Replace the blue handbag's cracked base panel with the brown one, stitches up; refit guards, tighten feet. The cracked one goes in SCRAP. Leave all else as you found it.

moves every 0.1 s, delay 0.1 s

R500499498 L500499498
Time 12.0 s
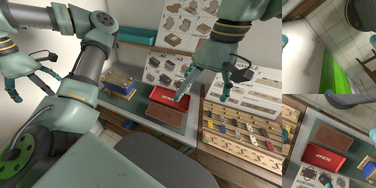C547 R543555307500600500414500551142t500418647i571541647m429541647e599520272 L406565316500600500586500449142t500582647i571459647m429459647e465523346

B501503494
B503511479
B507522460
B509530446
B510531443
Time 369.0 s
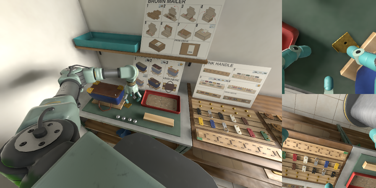C547 R611573251500600500414500551142t500418647i571541647m429541647e634539190 L481636366496600501429498430070t500543647i537479646m463478647e416570344

L496498472483481490500
L497498477487486492500
L498498485492492496500
L500499492
L500499497
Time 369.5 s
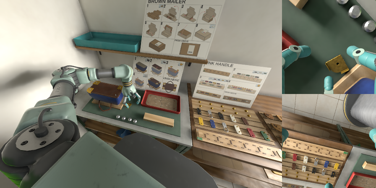C547 R611573251500600500414500551142t500418647i571541647m429541647e635539190 L480635357509598483445491417070t500543647i537479646m463478647e410569341

hold
hold
L499504499
L499510499
L499516499
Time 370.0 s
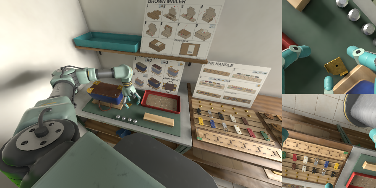C547 R611573251500600500414500551142t500418647i571541647m429541647e634539190 L480636356509598482445490417070t500543647i537479646m463478647e410569341

L499517499
L499515499
L499511499
L499507499
hold
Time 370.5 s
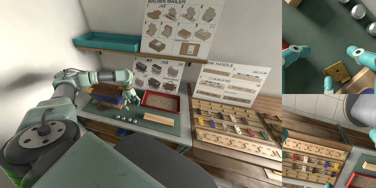C547 R611573251500600500414500551142t500418647i571541647m429541647e634539190 L480642356509598482445490417070t500543647i537479646m463478647e410572340

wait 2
L500501499
L501501500
L501501501
L502501501m498499501
L502501501
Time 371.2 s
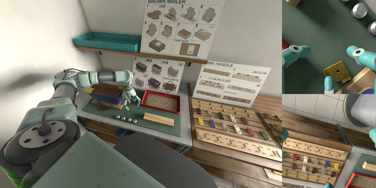C547 R611573251500600500414500551142t500418647i571541647m429541647e635539190 L480642357509598482445490417069t500543647i537479646m464480646e410573341

L502501501
L502502502
Lm498496502
L501503502m498495502
L501504501
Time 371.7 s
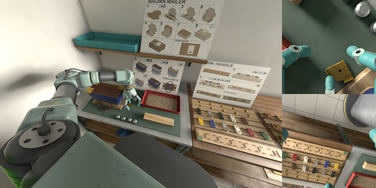C547 R611573251500600500414500551142t500418647i571541647m429541647e635539190 L481642358509598483445490417068t500543647i537479646m464482646e411573341

L501504501m497494502
L501505501m496493502
hold
L500506501m495492502
L500506500m494492502
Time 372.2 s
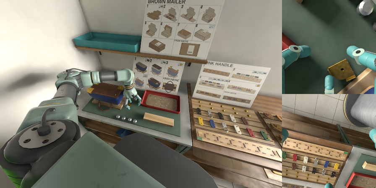C547 R611573251500600500414500551142t500418647i571541647m429541647e634540191 L482642359509598483445491417068t500543647i537479646m465481646e412573342

L501502502m500501499
Lm501503499
L501500500
L501500500
Lm501501500
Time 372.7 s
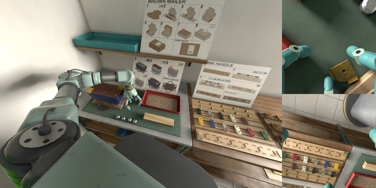C547 R611573251500600500414500551142t500418647i571541647m429541647e634539190 L482644359509598482445490417070t500543647i537479646m462478647e413574342

L500500500
hold
Lm502500500
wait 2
L500498500
L501496501m502499500
L502494502
L502492503m500499500
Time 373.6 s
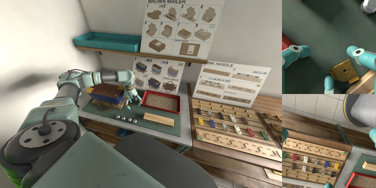C547 R611573251500600500414500551142t500418647i571541647m429541647e634539190 L482644359509598482445490417069t500543647i537479646m463479647e413574342

L501487503m499500500
L501483502
L500478501
L500477500
L500476500
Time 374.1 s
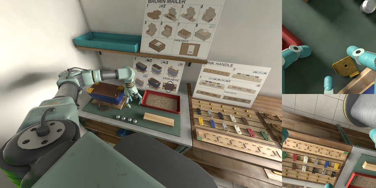C547 R611573251500600500414500551142t500418647i571541647m429541647e634539190 L483640360509598482445490417070t500543647i537479646m463478647e414572342

L500477500
L500483500
L500490500
hold
hold
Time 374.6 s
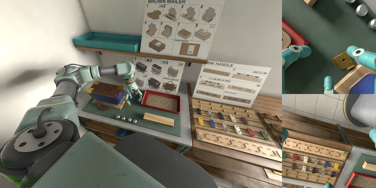C547 R611573251500600500414500551142t500418647i571541647m429541647e634539190 L483632361509598482445490417070t500543647i537479646m463478647e413568343

hold
L497504495
L495510491
L493516487
L493518486
L493516487
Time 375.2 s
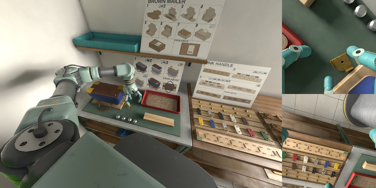C547 R611573251500600500414500551142t500418647i571541647m429541647e634539190 L482635359509598482445490417070t500543647i537479646m463478647e412569342

L494513489
L496508492
hold
hold
hold
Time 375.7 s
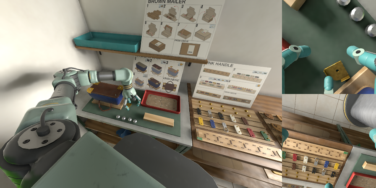C547 R611573251500600500414500551142t500418647i571541647m429541647e634539190 L480640355509598482445490417070t500543647i537479646m463478647e410572341

hold
L499504499
L499508499
L499508499
hold
hold
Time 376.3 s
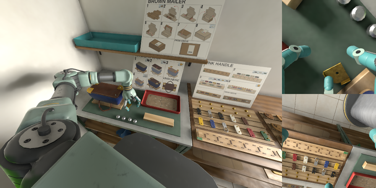C547 R611573251500600500414500551142t500418647i571541647m429541647e634539190 L480642355509598482445490417070t500543647i537479646m463479647e410573340

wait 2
L499499499
L498499498
L493499493
L488499488500501500500
L488501488
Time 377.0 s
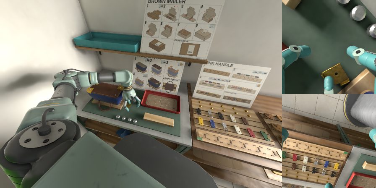C547 R611573251500600500414500551142t500418647i571541647m429541647e634539190 L480643355509598482445490417070t500543647i537479646m463479647e410573340

L491504491
L496505496
L499505498
hold
hold
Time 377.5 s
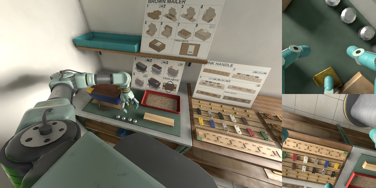C547 R611573251500600500414500551142t500418647i571541647m429541647e635539190 L477644352509598482444490418069t500543647i537479646m464479646e407573339

hold
L501501496499501499500m499499501
L502501494498502499500
L503500491497504498500
L504500488496505498500m499498501
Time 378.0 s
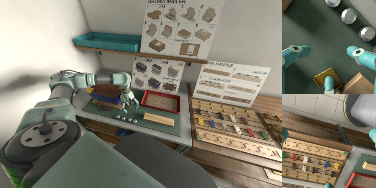C547 R611573251500600500414500551142t500418647i571541647m429541647e635539190 L477644352509598482443490418069t500543647i537479646m463479646e407573339

L505500486496506498500
L505500484496506498500
L504500487m500499501
L502501491497503499500
hold
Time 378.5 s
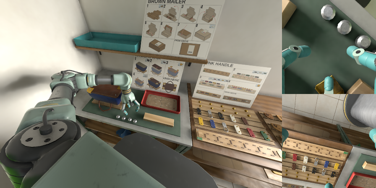C547 R611573251500600500414500551142t500418647i571541647m429541647e634539190 L479643347509597478438488423070t500543647i537479646m463478647e407573339

Lm500500501
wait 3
Lm497500500
L500494500501500500500t500492500i493504500m504504500
L499484501504501501500t500490500i491505501
L498478507510502502500t500495500i496502501m505503500
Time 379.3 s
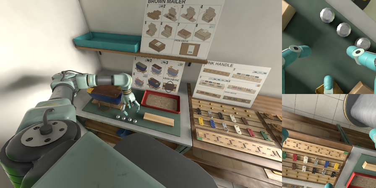C547 R611573251500600500414500551142t500418647i571541647m429541647e634539190 L479644346509597476437487423067t500541647i536479646m465479647e408574339

L496480516518503505500t500496500i496502500m505503500
L494487524525505507500t500496499i496502498m505503498
L493494529529506508500t500498500i497501500m503502500
L493498532531506509500
L493500533531506509500
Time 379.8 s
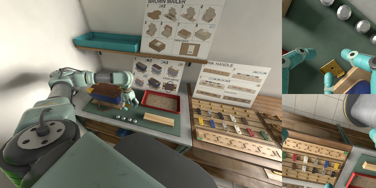C547 R611573251500600500414500551142t500418647i571541647m429541647e634539190 L477638353503600499434501425049t500532646i528484646m472484646e407570340

L493501534531506510500
L493502533530506510500
L493505530526505509500
L494510526517503506500
L495512518
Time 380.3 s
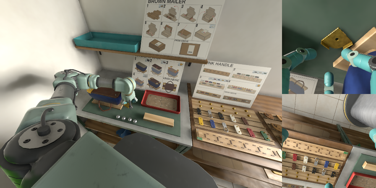C547 R611573251500600500414500551142t500418647i571541647m429541647e634539190 L475639368492592539426521436049t500533647i528483647m472484647e410573340

L497509511503501501500
hold
hold
hold
hold
